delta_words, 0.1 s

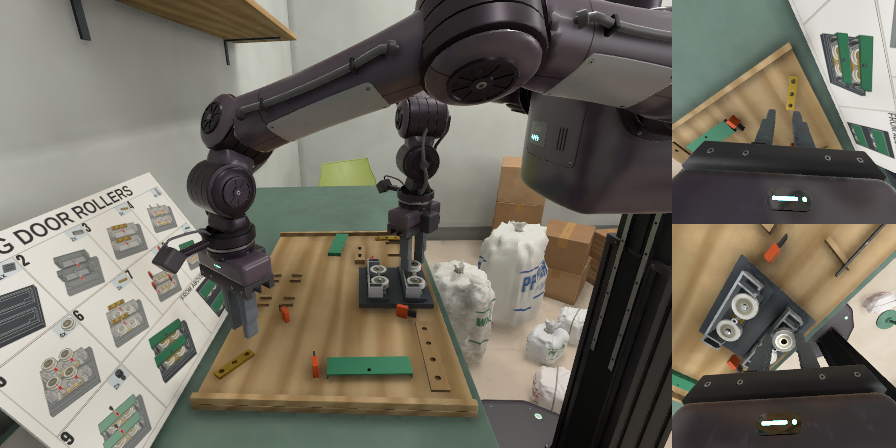R 146 337 638, 0 100 0, 75 0 67, 34. L -149 319 424, 0 100 0, -77 0 64, 24. Base. Camera 1221, -1 36 93, 100 4 0

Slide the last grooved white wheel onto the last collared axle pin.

R right 1 tipaway 0 open 15 L right 0 B500500500
